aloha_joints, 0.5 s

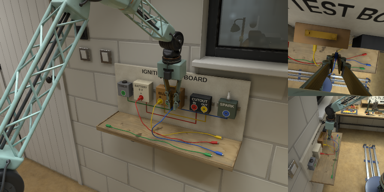R joints 15 33 93 2 50 -16, 829 -209 181, 9 0 -100, 0 -100 0, 13. Torso joints 83. Camera -186 -646 706, 79 47 -39, 50 -86 -3
[0.264, 0.569, 1.621, 0.027, 0.867, -0.278, 0.07, 0.083]

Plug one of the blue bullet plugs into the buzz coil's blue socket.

[0.261, 0.580, 1.597, 0.030, 0.879, -0.278, 0.00, 0.083]
